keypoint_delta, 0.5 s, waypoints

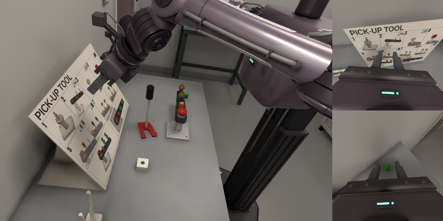R -226 509 937, -47 80 36, 60 -1 80, 42. L -134 301 455, -59 79 14, 24 0 97, 30. Base. Camera 584, 9 62 78, 99 -14 0

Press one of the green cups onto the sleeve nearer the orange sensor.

R501513501496496497493497499 L500500500500501500500501500 B500500500
